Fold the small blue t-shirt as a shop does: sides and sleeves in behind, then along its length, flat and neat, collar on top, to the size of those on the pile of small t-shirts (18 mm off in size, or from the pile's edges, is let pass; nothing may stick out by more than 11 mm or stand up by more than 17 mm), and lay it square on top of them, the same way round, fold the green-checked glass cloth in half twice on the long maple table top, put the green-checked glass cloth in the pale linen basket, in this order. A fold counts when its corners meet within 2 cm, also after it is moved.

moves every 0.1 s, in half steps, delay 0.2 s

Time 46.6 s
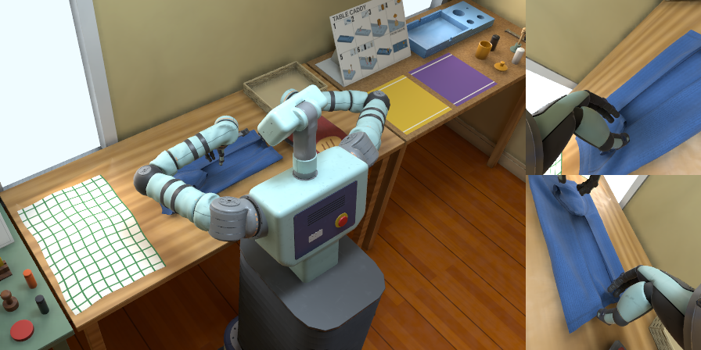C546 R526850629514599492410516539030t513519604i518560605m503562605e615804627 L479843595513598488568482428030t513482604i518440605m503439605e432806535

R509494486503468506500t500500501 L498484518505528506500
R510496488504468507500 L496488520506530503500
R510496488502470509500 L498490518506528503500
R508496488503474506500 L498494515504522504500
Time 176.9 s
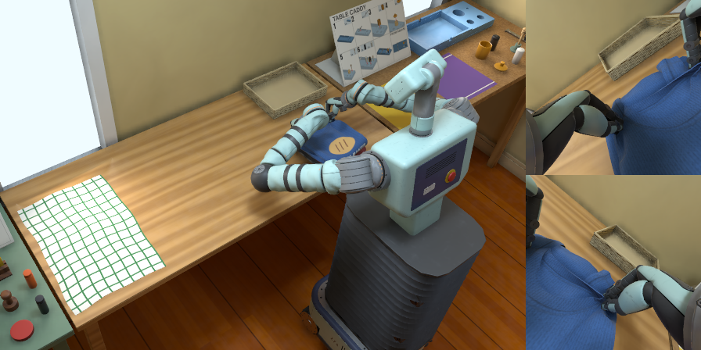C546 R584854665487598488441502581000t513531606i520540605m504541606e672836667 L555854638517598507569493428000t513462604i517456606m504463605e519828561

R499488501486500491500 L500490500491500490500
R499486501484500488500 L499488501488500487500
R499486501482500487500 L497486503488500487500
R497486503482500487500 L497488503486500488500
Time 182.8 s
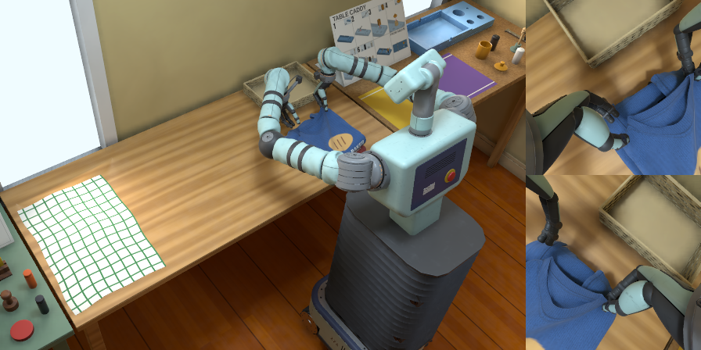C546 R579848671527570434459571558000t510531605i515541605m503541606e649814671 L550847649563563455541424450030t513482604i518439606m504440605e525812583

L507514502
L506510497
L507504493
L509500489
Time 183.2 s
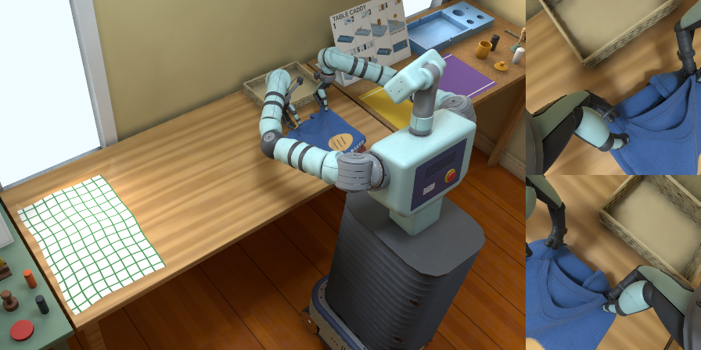C546 R579848671527570434459570558000t510531605i515541605m503541606e649814671 L551850650563563455541423450030t513482604i517439606m504440605e527813584

L511498485
L511498482
L511498485
L511498485
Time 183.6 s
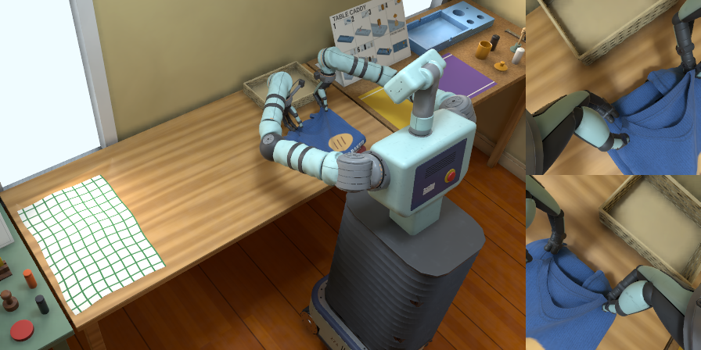C546 R579848671527570434459571558000t510531605i515541605m503541606e649814671 L553851648563563455541424450030t513482604i517439606m504440605e526814582

L511496485
L512496486m500499500
L512496486
L511496485
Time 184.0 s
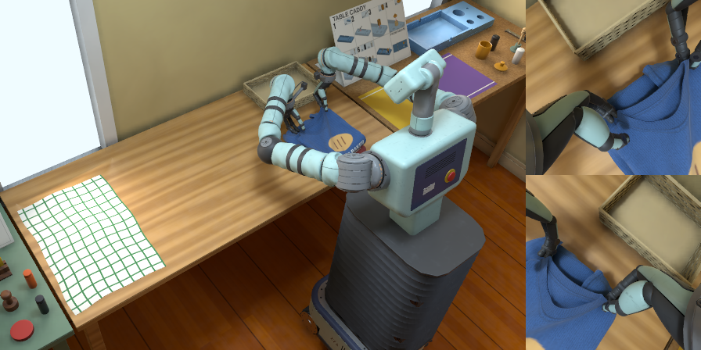C546 R579848671527570434459571558000t510531605i515541605m503541606e649814671 L555851645563563455541424450030t513482604i517439606m504440605e524815579

L509498486
L507498490
L507498490
L506498492
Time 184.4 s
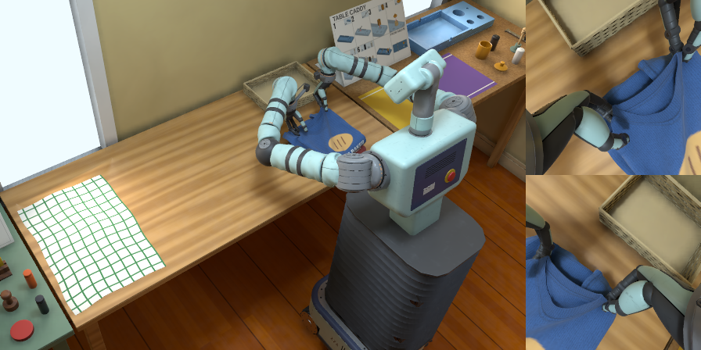C546 R579848671527570434459571558000t510531605i515541605m503541606e649814671 L557851643563563455541424450030t513482604i517439606m504439605e523816577

L505496493
L505496493
hold
hold
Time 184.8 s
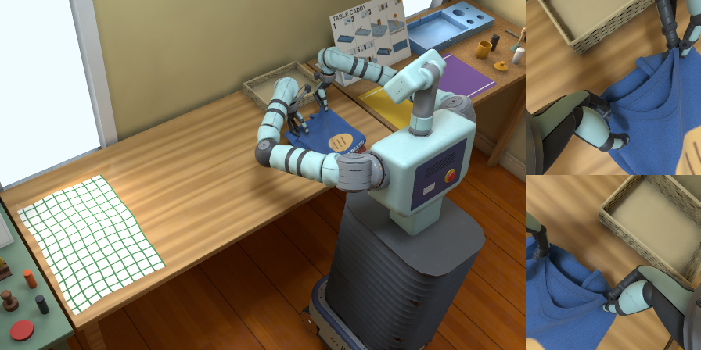C546 R579848671527570434459571558000t510531605i515541605m503541606e649814671 L558851641563563455541424450030t513482604i517439606m504439605e522816576

hold
L500498500t500496500i500506500m500505500
L500500500
L500500500i500506499m500505500
L500500500t500497500i500506499m500505500
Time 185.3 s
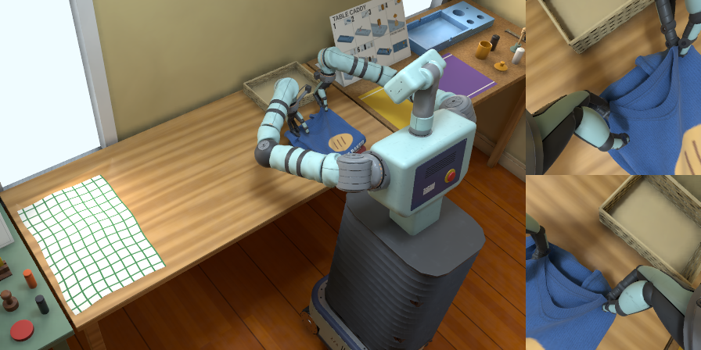C546 R579848671527570434459570558000t510531605i515541605m503541606e649814671 L558851641563563455541423450029t513481604i517441606m504440605e522816576

L500500500t500497500i500505500m500505500
L500500500t500497500m500505500e508510506
L500498500t500497500i500504500m500505500
L500498500t500496500i500505500m500505500
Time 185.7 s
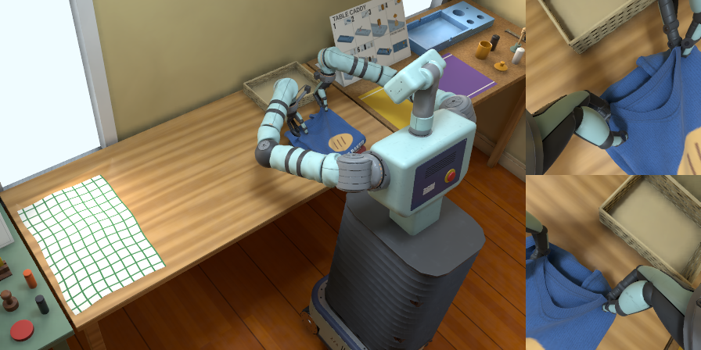C546 R579848671527570434459570558000t510531605i515541605m503541606e649814671 L557851641563563455541423450017t513477604i517448605m504447605e522816576

L500500500i500505500m500505500
L500500500t500496500i500505500m500505500
L500500500t500496500i500505500m500505500
L500500500t500496500i500505499m500505500
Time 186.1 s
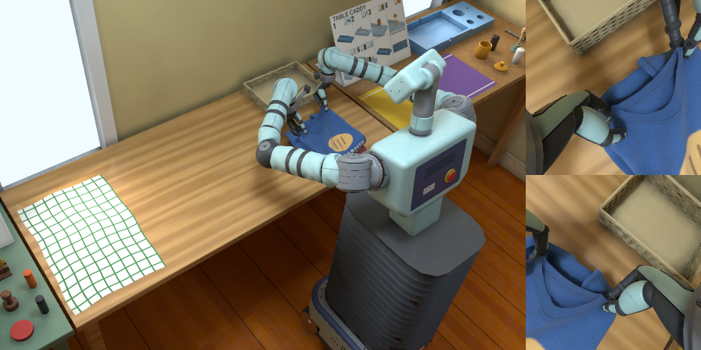C546 R579848671527570434459570558000t510531605i515541605m503541606e649814671 L557852642563563455541423450008t513473604i517453605m504453605e523817577

L500498500t500496501i500506499m500505500
Lt500496500m500505499
Lt500494500m500504500
Lt500492500i500504499
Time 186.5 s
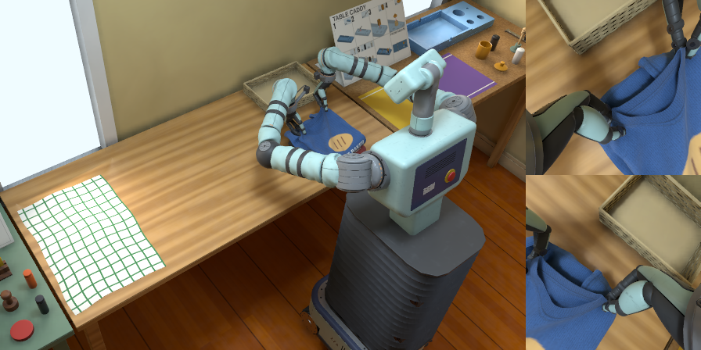C546 R579848671527570434459571558000t510531605i515541605m503541606e649814671 L557852642563563455541423450000t513470605i517458605m504458606e523817577

Lt500493498i500503499m500502499
Lt501486495i499508497m500505497
Lt501481493i498512495m501507496
Lt502480493
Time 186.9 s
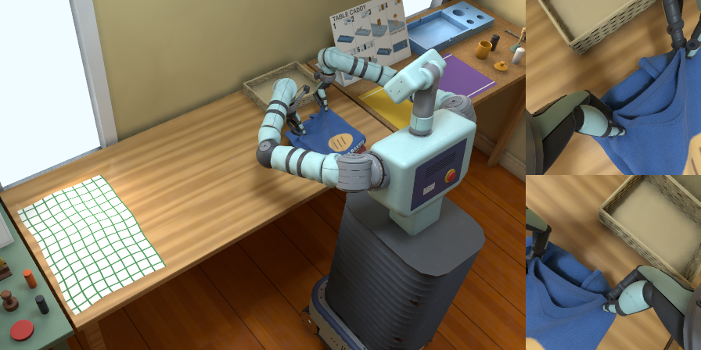C546 R579848671527570434459570558000t510531605i515541605m503541606e649814671 L557852642563563455541423450000t513469606i518458606m503460607e523817577

Lt502480493
hold
R501498499 L500494500
L499490501
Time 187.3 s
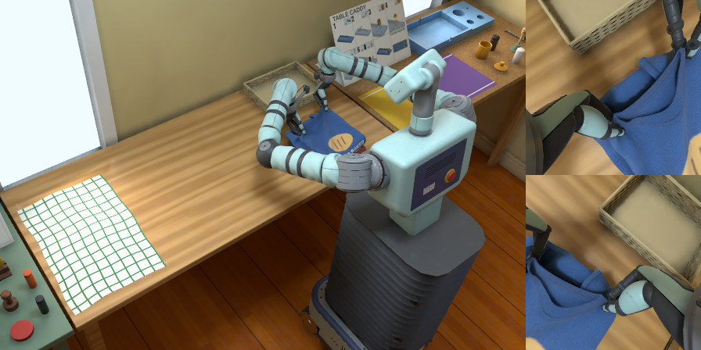C546 R579848671527570434459571558000t510531605i515541605m503541606e649814671 L557852642563563455541423450000t512469606i515459605m505460606e523817577

L499488501
R501498499 L497486503
L497486503
R500498497 L496488504
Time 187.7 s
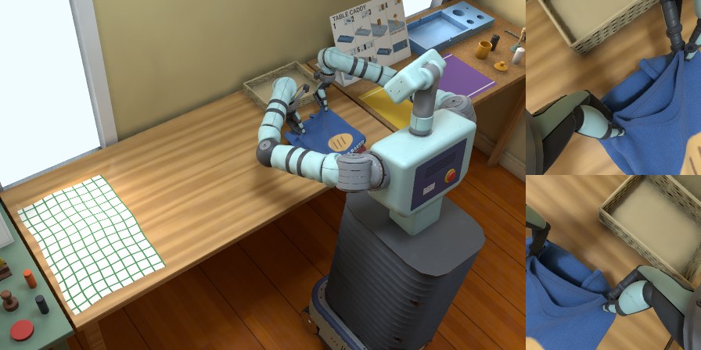C546 R579848671527570434459571558000t510531605i515541605m503541606e649814671 L556851643563563455541423450000t512469606i515459605m505460606e523816578

L494492503
L496494504
L494494505
R500498497 L494494505
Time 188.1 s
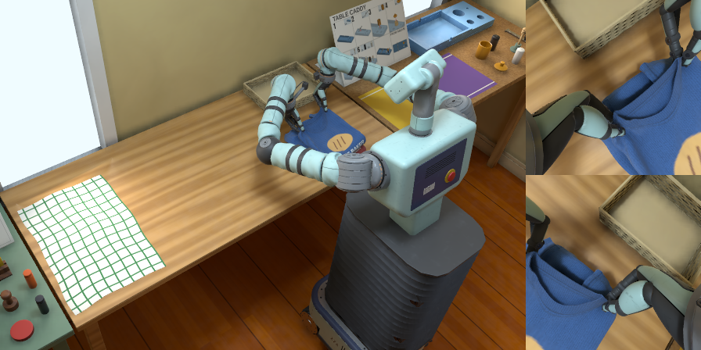C546 R578848671527570434459571558000t510531605i515541605m503541606e649814671 L555849644563563455541423450000t512469606i515459605m505460606e523815579

L494494505
L494494505
L494494505
R500498497 L493496507
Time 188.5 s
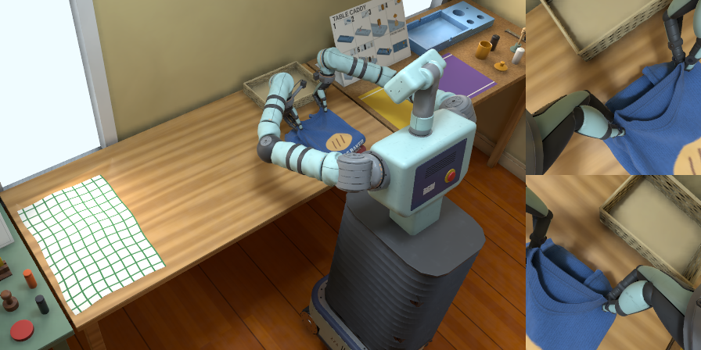C546 R578848671527570434459571558000t510531605i515541605m503541606e648814671 L553849646563563455541423450000t512469606i515459605m505460606e524814580

L493496507
R500496497 L493496507
R500496497 L496496504
L499496501
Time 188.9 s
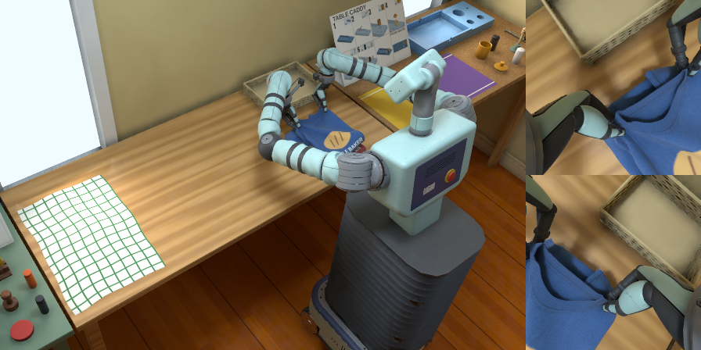C546 R578848671527570434459571558000t510531605i515541605m503541606e648814671 L551848648563563455541423450000t512469606i515459605m505460606e525813581

hold
L500498497
hold
hold
L501496499
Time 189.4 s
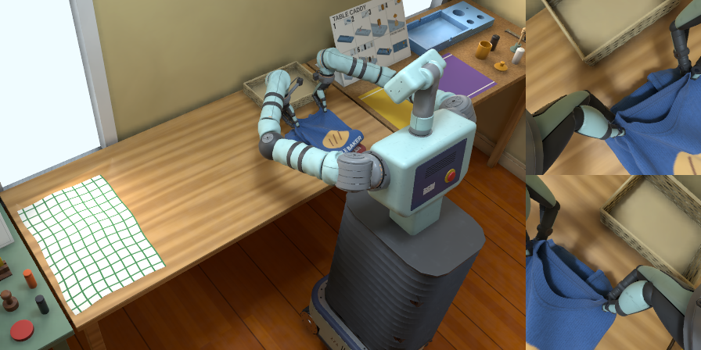C546 R578848671527570434459571558000t510531605i515541605m503541606e648814671 L551849648563563455541423450000t512469606i515459605m505460606e525813582

hold
R501496499497500500500
R500496500
R499498501499500499500
R497498503497500497500
R497498503497500497500 L500498497
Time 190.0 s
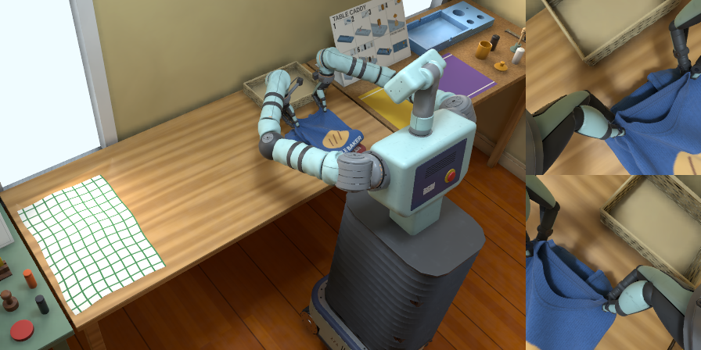C546 R578848671527569433459571557000t510531605i515541605m503541606e648814671 L551848648563563455541423450000t512469606i515459605m505460606e525813582

R498498504497500497500
R498498504497500497500 L501498499
R498498504496500498500
R498498504
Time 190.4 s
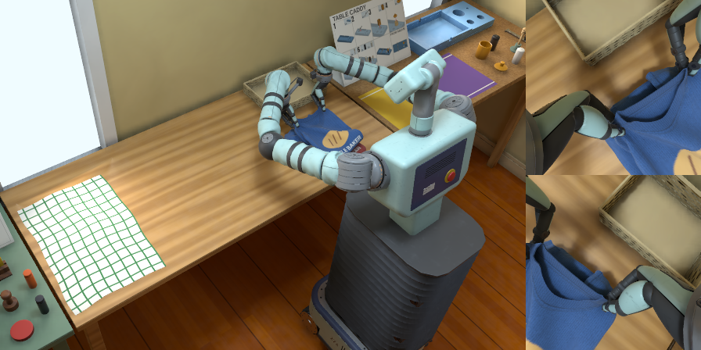C546 R577849672529566431460574555000t510531605i515541605m503541606e645813670 L550849648563563455541423450000t512469606i515459605m505460606e525813582

R497498503497502497500
R497496503
R499496501499500499500 L500498497
hold
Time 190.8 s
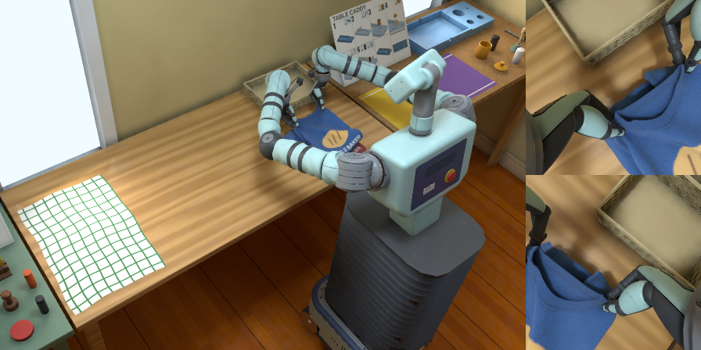C546 R576849673530564429462576553000t510531605i515541605m503541606e643812669 L550849648563563455541423450000t512469606i515459605m505460606e525813582

hold
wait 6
R504494496t504517494i502490496m500495497 L503496497t502482494i502510496m499505497
R504492496t503506497i502499499m500504498 L504494496t502493497i502501499m499496499
R504492496t502493499i502514501m500515499 L504492496t501507499i502487502m499486500
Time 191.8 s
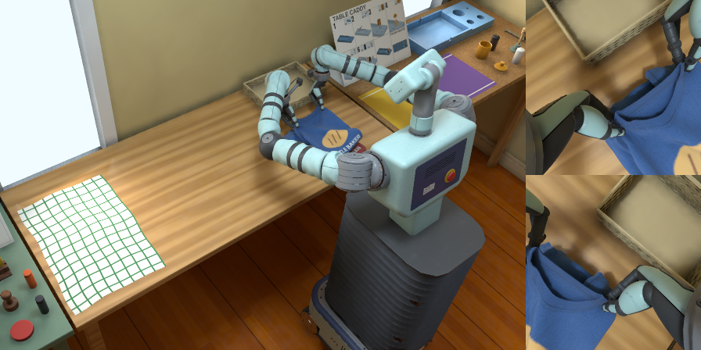C546 R575849673530564429462576553000t510531605i515541605m503541606e642812669 L550849648563563455541423450000t512469606i515459605m505460606e525813582

R504492496t501488499i499520501m501518500 L504492496t500513499i500480501m499483500
R504492496t501486499i499521499m500514500 L504494496t501514499i501479500m499487500
R506492495t500491500i500512499m500508500 L504494496t500509499i500492497m500490499
R506492495t500497500i500504500 L504494496t500503500i500495499
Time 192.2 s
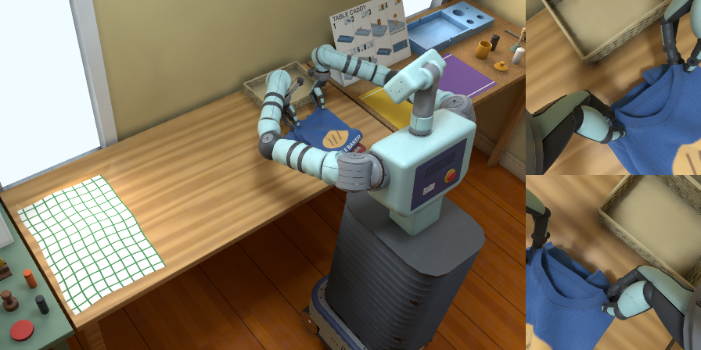C546 R576848673530564429462576553013t512526604i518550606m503553605e643811669 L551848648563563455541423450011t513474605i517451607m504449606e525813582

R504492496 L504494496i500498500
R504492496 L504494496m500499500
R504494496 L503492494
R503494494 L503492494
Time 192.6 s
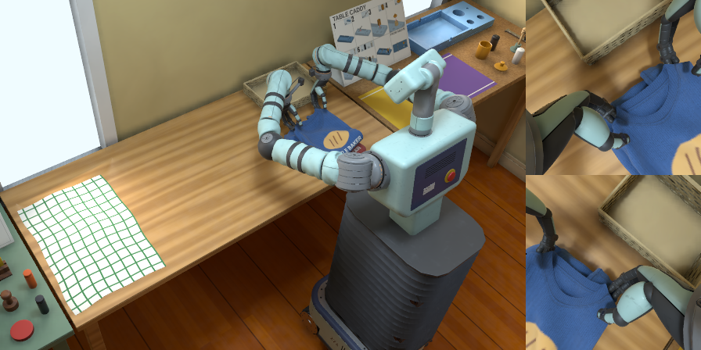C546 R577847672530564429462576553030t513518604i518561605m503560605e644811670 L552848648563563455541423450030t513483605i517440605m504440605e524812581

R503492494 L504494496
hold
R503496497 L503496497
hold
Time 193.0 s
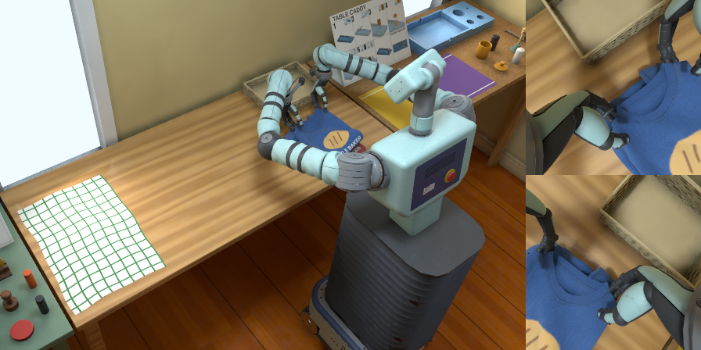C546 R577846672530564429462576553030t513518604i518561606m503560605e644811670 L552847647563563455541423450030t513482605i518439605m504440605e524812581

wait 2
R501496501 L499498501
R498496504 L495498507
R494496508 L493496510
R491496511 L490496512
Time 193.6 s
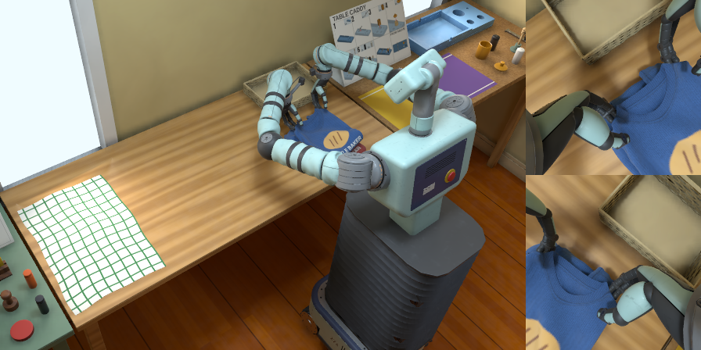C546 R577846672530564429463576553030t513518604i518561606m503560605e644811670 L552847647563563455541423450030t513482605i518439605m504440605e524812581

R491496514500500500500 L485496516
R492494515 L485496516
R494492511 L488496514
R497492508500500500500 L488494511
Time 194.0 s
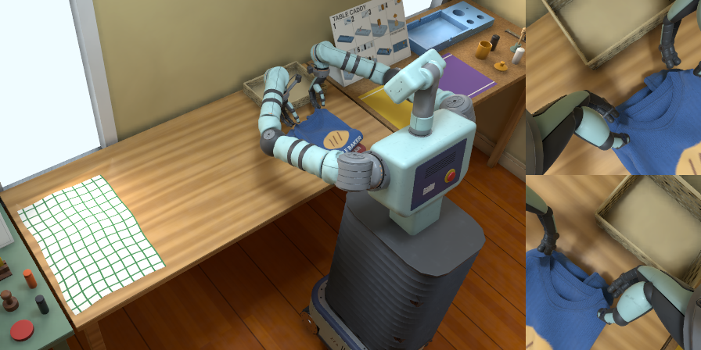C546 R575846675530563429463577552030t513518604i518561606m503560605e641809669 L549847651563563455541423450030t513482605i518439605m504440605e526811584

R500486508 L490488507
R502480509 L490480504
R507476507501500501500 L490476501
R510474505 L492476497501500501500
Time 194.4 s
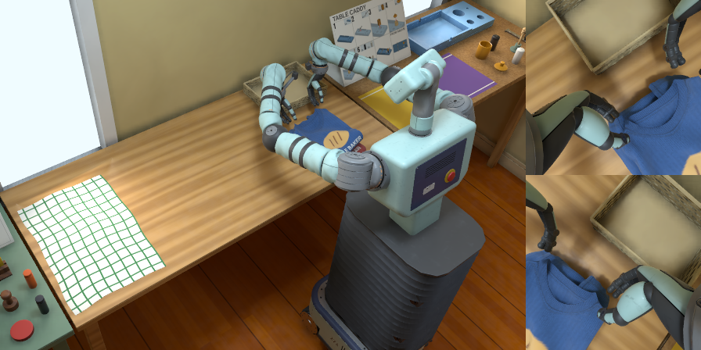C546 R573844678530563429463577552030t513518604i518561606m503560605e638807668 L546845654563563455541423450030t513482605i518439605m504440605e528809587

R511474503506500503500 L492476494503500503500e499498499
R511476500507500505500 L493478490506500503500e495502494
R511476498505500506500 L496480487507500505500
R513476493505500506500e515504508 L496480487505500506500
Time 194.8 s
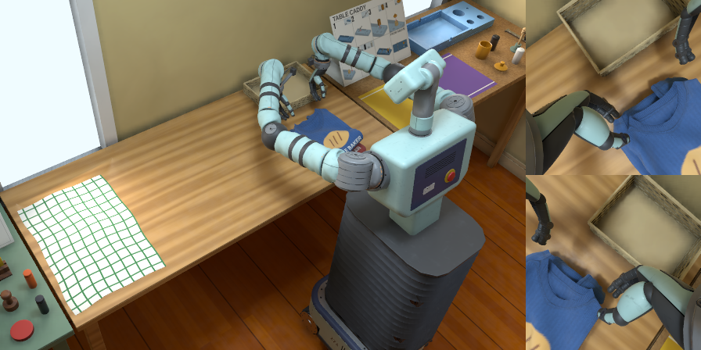C546 R575839680529566430461575554030t513518604i518561606m503560605e640804670 L544841654563564456542425449030t513482605i518439605m504440605e527807587

R514478492507500505500e517508506 L499482487505500506500
R517480492507500505500 L499482487507502505500
R519478491507500505500 L498484486506502503500
R519480488507500505500 L498484483506500503500
